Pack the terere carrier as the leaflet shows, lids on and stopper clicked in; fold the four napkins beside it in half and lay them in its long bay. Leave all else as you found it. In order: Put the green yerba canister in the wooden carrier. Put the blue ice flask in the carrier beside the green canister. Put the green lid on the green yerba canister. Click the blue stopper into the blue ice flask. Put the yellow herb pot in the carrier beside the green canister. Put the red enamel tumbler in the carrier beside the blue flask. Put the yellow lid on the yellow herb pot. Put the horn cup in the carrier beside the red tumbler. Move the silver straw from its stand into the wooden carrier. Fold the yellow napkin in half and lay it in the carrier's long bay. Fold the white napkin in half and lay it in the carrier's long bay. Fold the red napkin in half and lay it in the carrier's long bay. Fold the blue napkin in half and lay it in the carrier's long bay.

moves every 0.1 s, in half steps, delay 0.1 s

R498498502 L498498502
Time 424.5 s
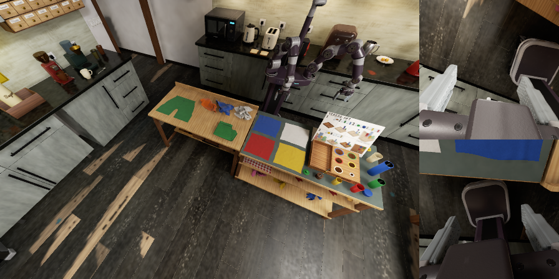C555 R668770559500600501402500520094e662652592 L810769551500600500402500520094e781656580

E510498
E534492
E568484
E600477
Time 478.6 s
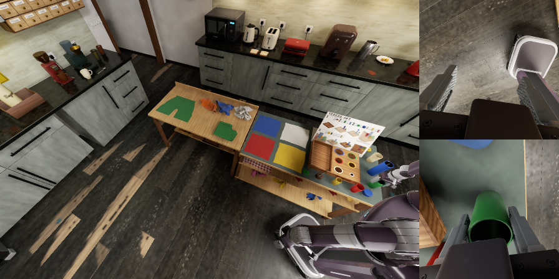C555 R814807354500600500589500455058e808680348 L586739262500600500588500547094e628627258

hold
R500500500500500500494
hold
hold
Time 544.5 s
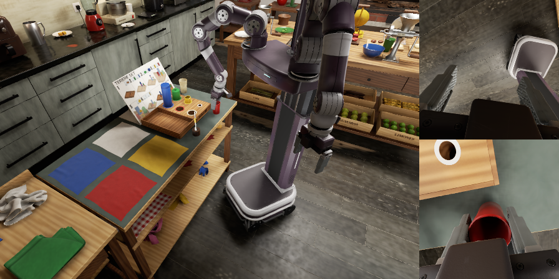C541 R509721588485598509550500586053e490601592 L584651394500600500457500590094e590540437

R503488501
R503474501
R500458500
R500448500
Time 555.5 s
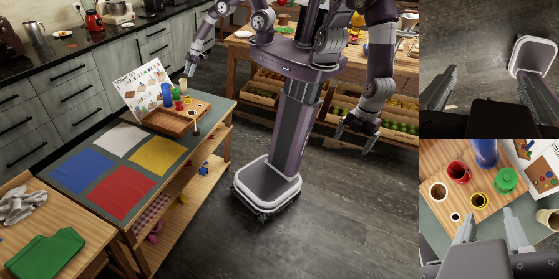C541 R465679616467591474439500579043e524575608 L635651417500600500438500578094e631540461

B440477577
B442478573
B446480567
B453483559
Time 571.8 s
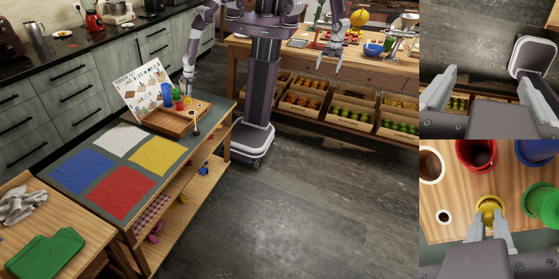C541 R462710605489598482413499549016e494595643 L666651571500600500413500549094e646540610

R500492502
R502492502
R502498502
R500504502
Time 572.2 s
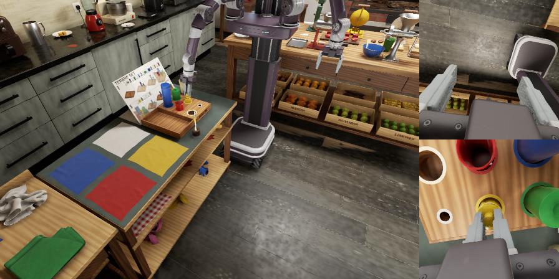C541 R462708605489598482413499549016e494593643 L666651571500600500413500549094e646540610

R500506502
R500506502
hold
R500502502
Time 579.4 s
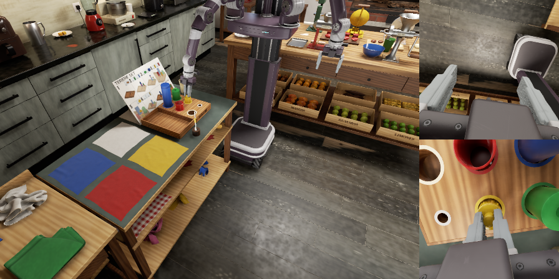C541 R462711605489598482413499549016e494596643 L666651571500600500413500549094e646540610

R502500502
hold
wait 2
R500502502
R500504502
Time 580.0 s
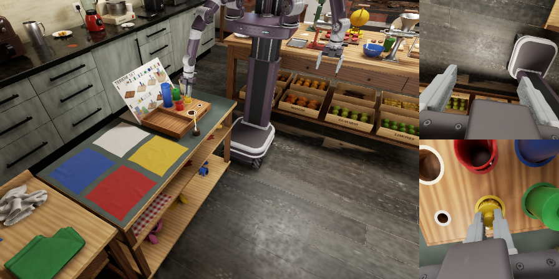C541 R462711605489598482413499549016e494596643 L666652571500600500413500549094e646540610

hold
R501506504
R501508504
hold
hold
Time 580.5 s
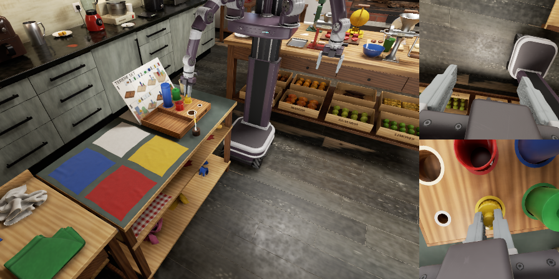C541 R462711605489598482413499549016e494596643 L666652571500600500413500549094e646540610

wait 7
R501506504
R501504504
R502502502
R502500502
R501498504
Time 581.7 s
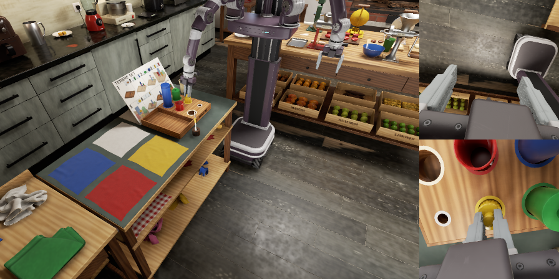C541 R462711605489598482413499549016e494596643 L666652571500600500413500549094e646540610

R501496504
hold
R500496502
hold
hold
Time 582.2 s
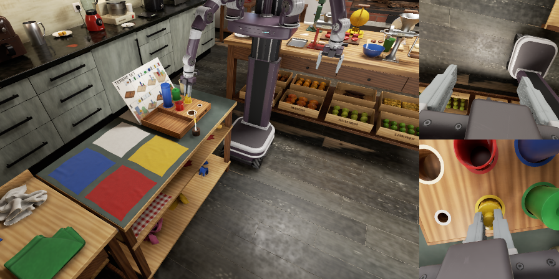C541 R462710605489598482413499549016e494595643 L666651571500600500413500549094e646540610

hold
R500500502
R500502502
R502502502
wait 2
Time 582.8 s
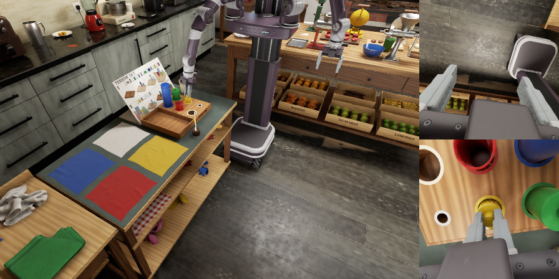C541 R462711605489598482413499549016e494596643 L666651571500600500413500549094e646540610

hold
R500500502500500498514
hold
hold
hold
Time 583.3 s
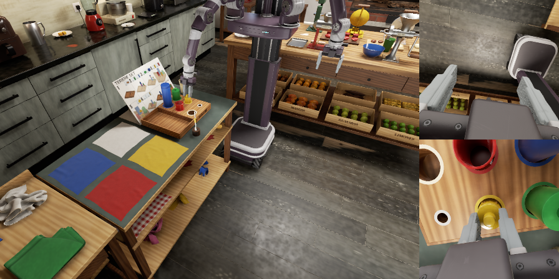C541 R462711605490598482413500549030e493596643 L666652571500600500413500549094e646540610

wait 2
R500494502
R502488502
R502480502
R500476500500500500495
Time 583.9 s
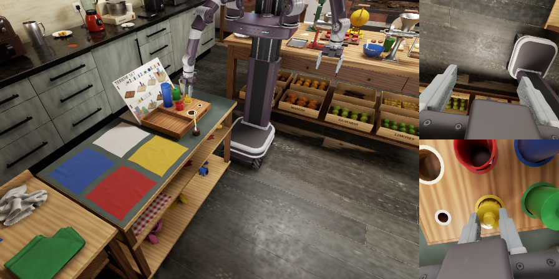C541 R462710605490598482413500549030e493595643 L666651571500600500413500549094e646540610

R500478500502500498500
R502486502505500497495
R500492502507500495500
R500498502511500494495
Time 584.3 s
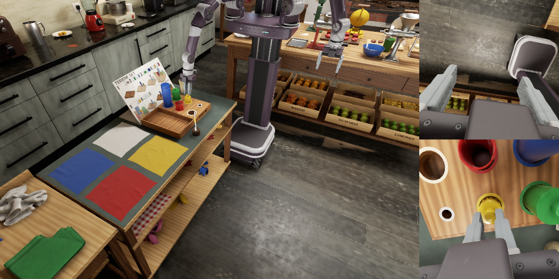C541 R462706605491598484413500550020e493591643 L666652571500600500413500549094e646540610

R500500502512500492500
R500500502512500492495
R500500502511500494500
R502500502511500494497
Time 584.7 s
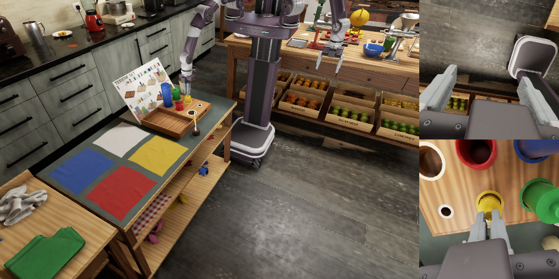C541 R462706605496600492413500549010e493593641 L666652571500600500413500549094e646540610

R500500502509500494500
R499502504507500495497
R499506504
R502510502
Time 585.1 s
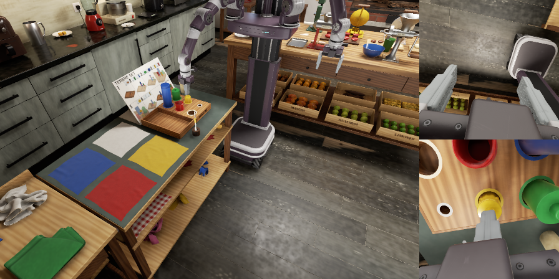C541 R462706605500600499413500550000e493597640 L666652571500600500413500549094e646540610

R500510500500500500500
R500508502
R502512502
R500516502
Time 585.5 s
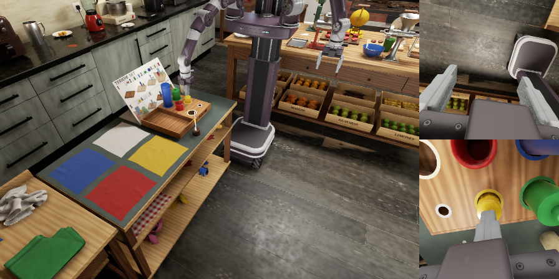C541 R462708605500600500413500549000e493599640 L666651571500600500413500549094e646540610

R500520502
R502524502
R502528502
R501532504
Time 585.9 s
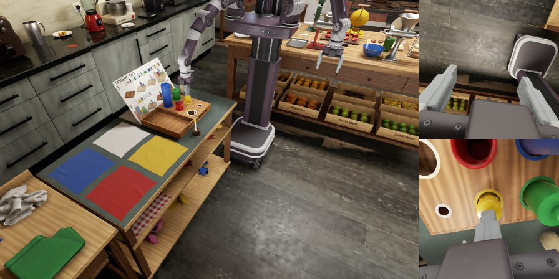C541 R462708605500600500413500549000e493600640 L666652571500600500413500549094e646540610

R501534504
R501536504
hold
R495504497500500500510
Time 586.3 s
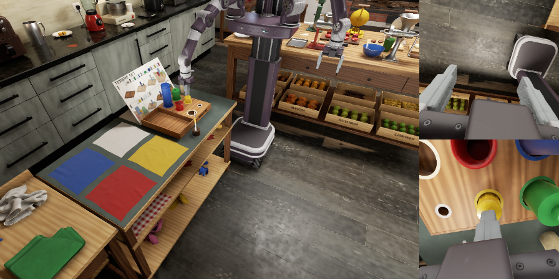C541 R462708605499600500413500549000e493601640 L667652572500600500413500549094e646540610

R495504497500500500505
hold
R501506504500500500497
R503508507500500500505
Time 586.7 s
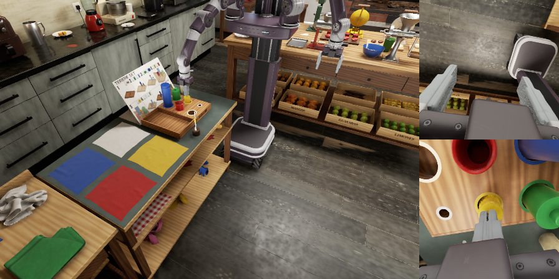C541 R461707604500600500413500549000e493600640 L666652571500600500413500549094e646540610

L499498504
hold
R501504504500500500531
R501504506
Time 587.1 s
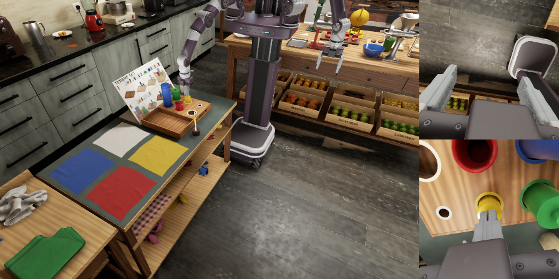C541 R461708604500600500413500549001e493600640 L666652571500600500413500549094e646540610

hold
R501498504
R503496505
R505496505
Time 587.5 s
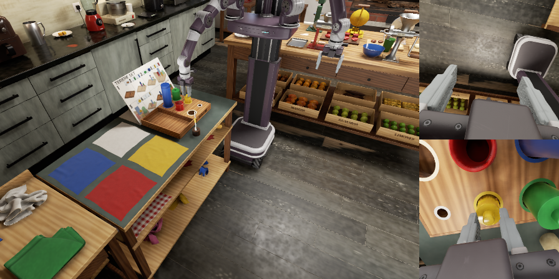C541 R461709605500600500413500549032e493600640 L666652571500600500413500549094e646540610

R505496505
R503498505
R503502505
R501506504
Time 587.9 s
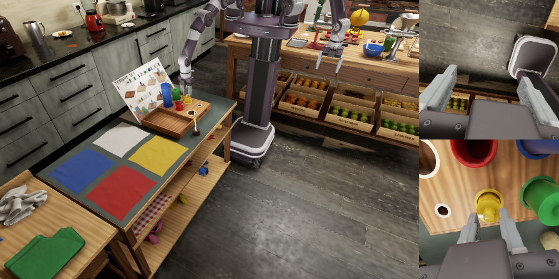C541 R462708605500600500413499549032e493599640 L666652571500600500413500549094e646540610

R502510502
R500512502498500500500
R500512502
R502510502
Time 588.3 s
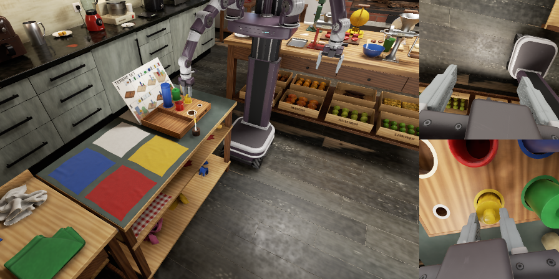C541 R462710606500600500413500549032e493601640 L666652571500600500413500549094e646540610

R500506502
R500504502
hold
hold
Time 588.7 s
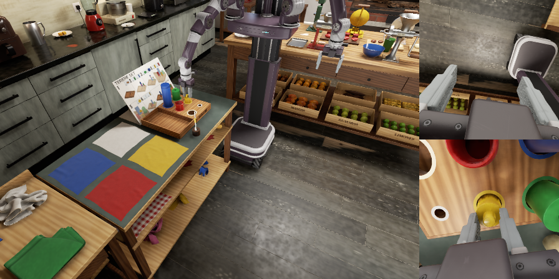C541 R462712606500600500413500549032e493603641 L666652571500600500413500549094e646540610

hold
R500502502500500500495
hold
R502504502500500500495
hold
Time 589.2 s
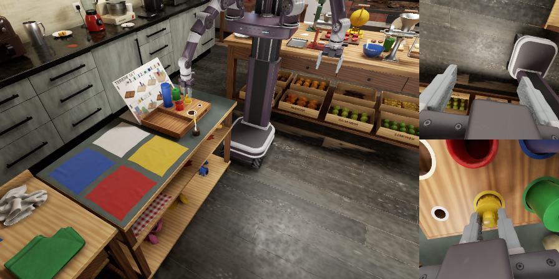C541 R462712606500600500413500549027e493603641 L666652571500600500413500549094e646540610

R502502502500500500495
hold
R501504504500500500495
hold
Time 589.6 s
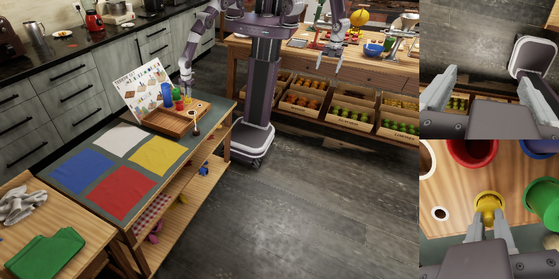C541 R462712606500600500413500549018e493603640 L666652571500600500413500549094e646540610

R501504504500500500495
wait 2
R500502502
R500500502
R502498502
R501496504
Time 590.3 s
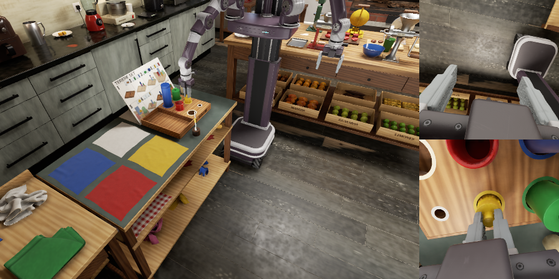C541 R462712606500600500413500549016e493603640 L666652571500600500413500549094e646540610

hold
hold
hold
R500500500
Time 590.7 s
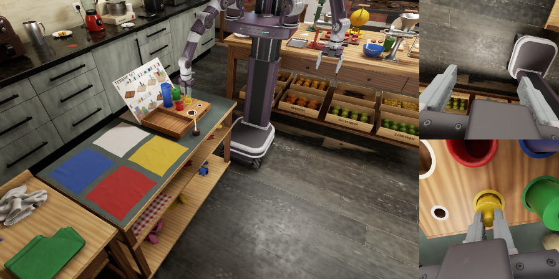C541 R462711606500600500413500549016e493602640 L666652571500600500413500549094e646540610

hold
R500502502
R500502502
hold
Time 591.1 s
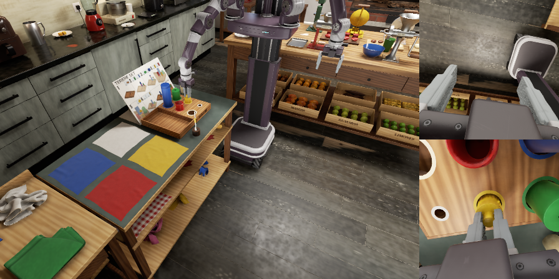C541 R462712606500600500413500549016e493602640 L666652571500600500413500549094e646540610

hold
R500502502498500500517
hold
R501502504500500500500
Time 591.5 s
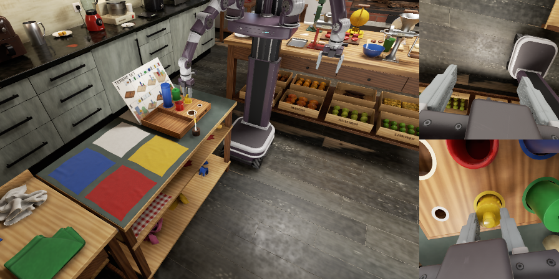C541 R462712605500600500413500549033e493603641 L666652571500600500413500549094e646540610

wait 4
R501500504
R501498504
R500496502
R500496502
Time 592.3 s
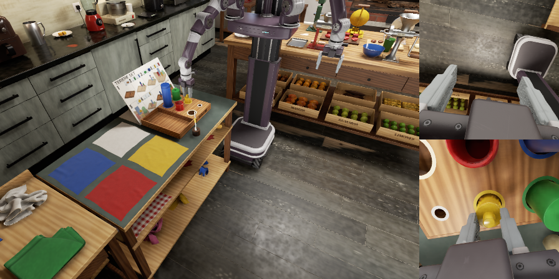C541 R462712606500600500413500549033e493602641 L666652571500600500413500549094e646540610

hold
hold
hold
R500498502500500500495
hold
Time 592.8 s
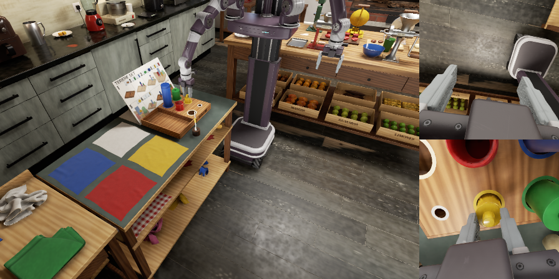C541 R462711606500600500413500549033e493602641 L666652571500600500413500549094e646540610

R500498502500500500495
R502498502500500500495
R502498502500500500495
R502498502500500500495
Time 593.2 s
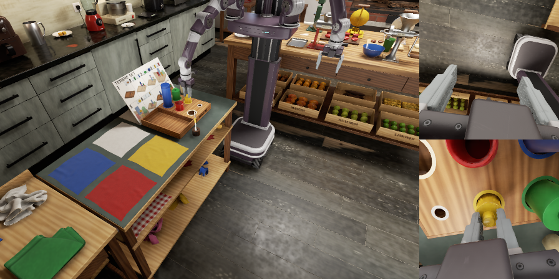C541 R462711606500600500413500549021e493602641 L666652571500600500413500549094e646540610

R500498502500500500495
R500500502500500500495
hold
hold
R500500502500500500495
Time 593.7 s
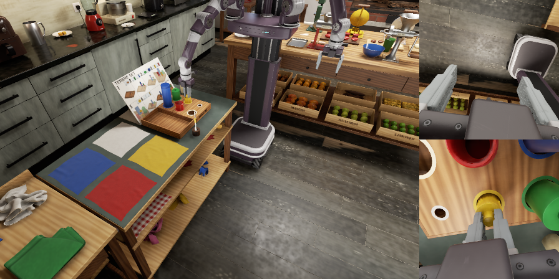C541 R462711606500600500413500549016e493602640 L666652571500600500413500549094e646540610

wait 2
R502498502
R502496502
R500494502
R500492502
hold
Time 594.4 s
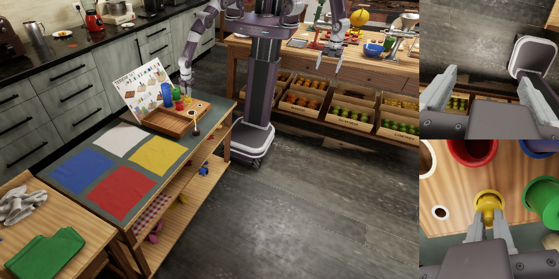C541 R462711606500600500413500549016e493601640 L666652571500600500413500549094e646540610

hold
hold
hold
R500500502
R500502502
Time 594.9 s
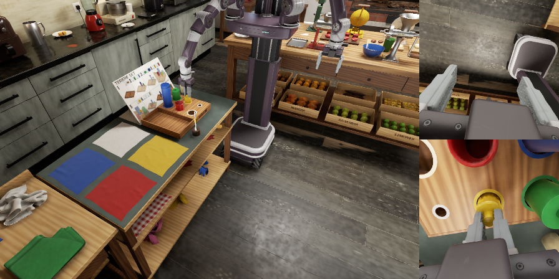C541 R462710606500600500413500549016e493601640 L666652571500600500413500549094e646540610

R500504502
R500504502
hold
hold
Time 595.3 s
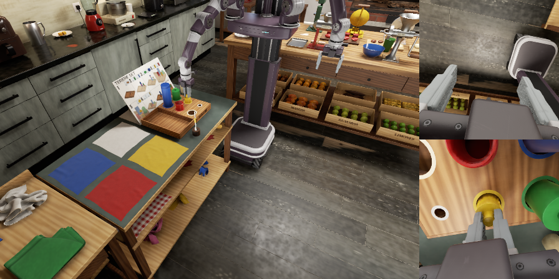C541 R462711606500600500413500549016e493602640 L666652571500600500413500549094e646540610

R502500502498500500519
hold
R500500502500500500500
hold
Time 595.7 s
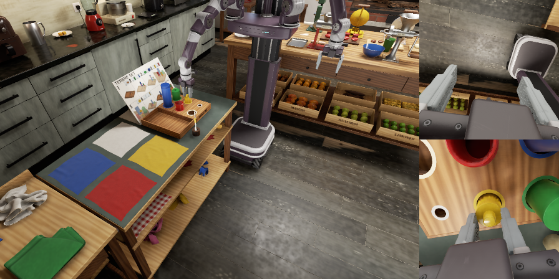C541 R462711606500600500413500549035e493602641 L666652571500600500413500549094e646540610

hold
hold
hold
R500488502
R500478502
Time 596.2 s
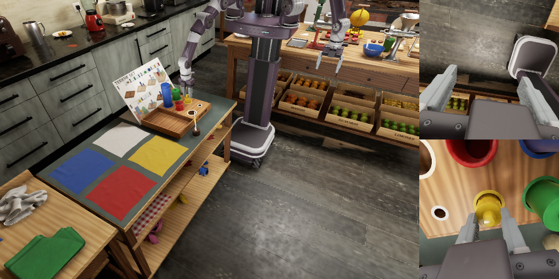C541 R462711606500600500413500549035e493602641 L666652571500600500413500549094e646540610

R502466502
R501460504500500500540
R499460512500500500540
R500466529500500500533
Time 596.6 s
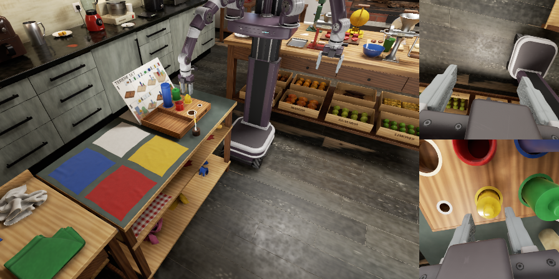C541 R462704606500600500413500549062e493595640 L666652571500600500413500549094e646540610

R500476549
R498482565
R496486575
R496488579
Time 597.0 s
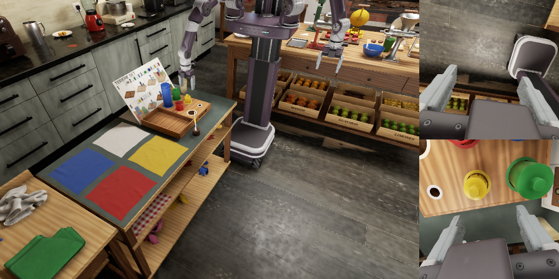C541 R462700617499600499413500549080e491585644 L666652571500600500413500549094e646540610

R496492579
R492494576498500502500
R484498574495500503500
R478502573491500506500
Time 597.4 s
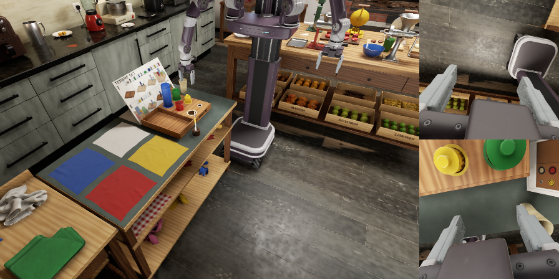C541 R461698633499600497413500549080e487579652 L666652571500600500413500549094e646540610

R474506572488500508500
R471508571488500508500
R471508569488500508500
R473508568488500508500
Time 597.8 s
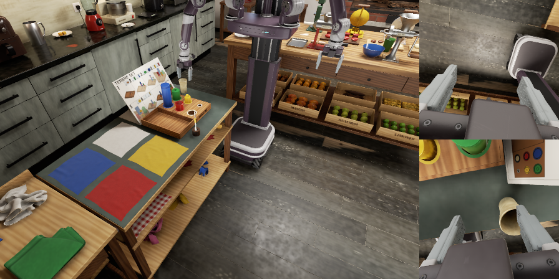C541 R455700648494599489413500549080e483578664 L666652571500600500413500549094e646540610

R480506557491500506500
R485504542493500505500
R492500521495500503500
R498500508
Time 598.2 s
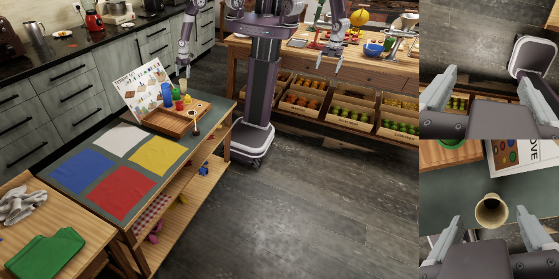C541 R451701658490598482413501549080e485582677 L666651571500600500413500549094e646540610

hold
hold
hold
hold
hold
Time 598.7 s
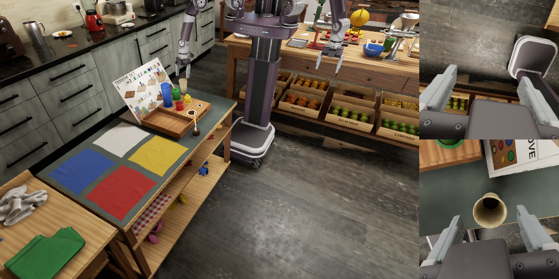C541 R451701658490598482413500549080e486583678 L666652571500600500413500549094e646540610

R502498500
hold
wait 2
L502502502
R502496502e502498500 L502506502e500508500
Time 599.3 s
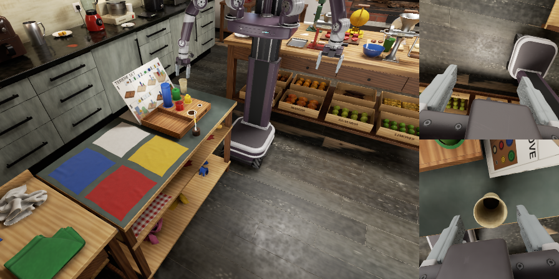C541 R451701658490598482413500549080e486582678 L666652571500600500413500549094e646540610

Re502498500 L502514502e500514500
Re502500500 L502520502e498522502
Re504502501 L500526502e498528500
Re504502501 L500532500e500530498
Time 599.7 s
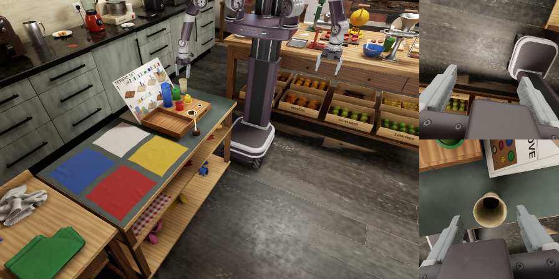C541 R451701658490598482413500549080e486582678 L666655571500600500413500549094e646543610

Re502500500 L502532500e501528494
Re500500500 L502522502e500522498
Re500500500 L502514502e500516500
Re500502500 L502510502e500510500
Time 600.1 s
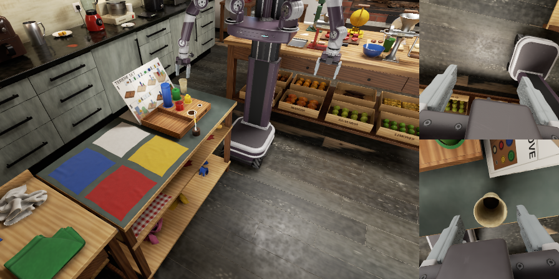C541 R451701658490598482413500549080e487583679 L666661571500600500413500549094e646549609

Re500502500 L502506502e500508498
L500504502e497510505
L500510502e497516505
L500514502e500516502
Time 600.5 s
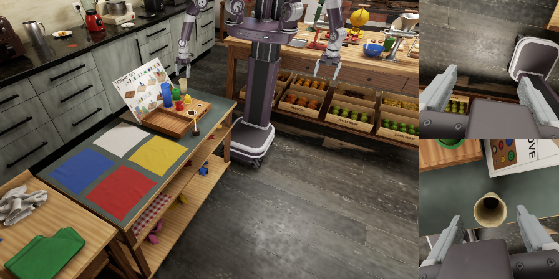C541 R451701658490598482413500549080e487583679 L666663571500600500413500549094e646551609

L502510500e500512500
L502508500e500510500
L502506502
hold
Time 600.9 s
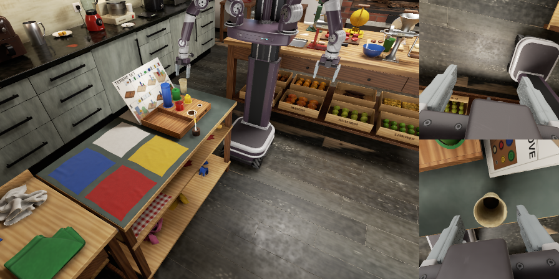C541 R451701658490598482413500549080e487583679 L666666571500600500413500549094e646554610

hold
hold
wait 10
R500518500
R498538498
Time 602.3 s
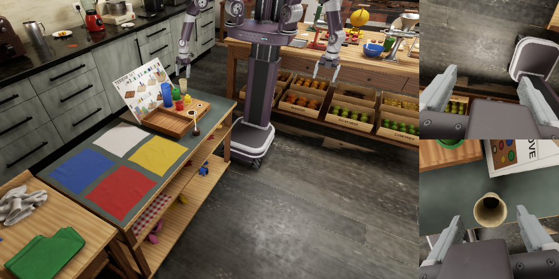C541 R451701658490598482413500549080e487583679 L666666571500600500413500549094e646555610

R499546496
R497546497
R497544497
R498540498
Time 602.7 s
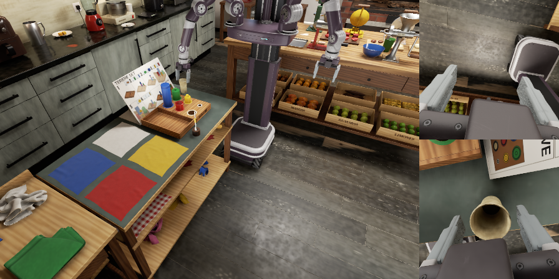C541 R450711657490598482413501549080e486592678 L666666571500600500413500549094e646555610

R500524498
R500508500
hold
hold
